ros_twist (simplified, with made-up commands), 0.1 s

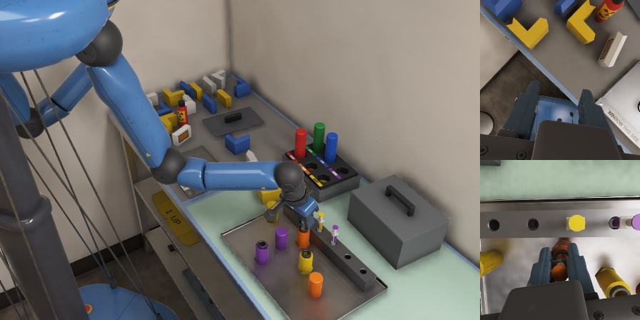R 234 -689 98, 31 -15 -94, -42 -91 0, 20. L 457 26 213, 34 0 -94, 0 -100 0, 50. Base. Camera -739 -946 1104, 71 33 -62, 40 -91 -3

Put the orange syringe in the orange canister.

right_twist: {linear: {x: -0.004, y: 0.001, z: -0.024}, angular: {x: -0.03, y: -0.02, z: 0.00}}
right_gripper: {position: 0.038}
left_twist: {linear: {x: 0.000, y: 0.000, z: 0.000}, angular: {x: 0.00, y: 0.00, z: 0.00}}
left_gripper: {position: 0.050}
cmd_vel: {linear: {x: 0.000, y: 0.000}, angular: {z: 0.00}}
